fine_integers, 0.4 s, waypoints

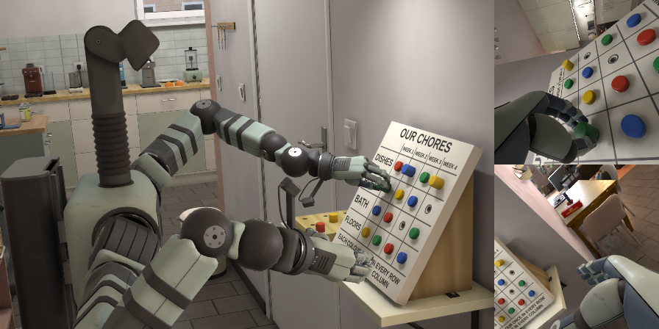R 411 -329 223, 33 93 -18, 82 -38 -43, 81, tips 13 -10 103, 18 89 104, 3 90 105, -11 90 102. L 627 119 192, 86 10 -51, -36 82 -45, 16, tips 14 -25 104, 20 -53 105, 5 -53 105, -8 -36 47. Base. Camera 167 -1297 585, 11 97 -22, 99 -12 -6
41109,-32863,22347,-17349,-7139,-10484,8060,1252,-1034,10329,1775,8898,10428,330,8962,10529,-1055,8989,10218,62663,11883,19242,-6923,19984,-2610,1552,1390,-2472,10412,1961,-5268,10537,493,-5300,10504,-827,-3577,4676,0,0,0

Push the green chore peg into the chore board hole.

41109,-32863,22347,-17362,-7140,-10472,8060,1251,-1032,10330,1776,8896,10428,329,8961,10529,-1056,8988,10219,63705,12155,18442,-6898,19857,-2524,86,1659,-4860,9466,1749,-3861,10038,461,-4083,9957,-824,-3533,4710,13,-58,0
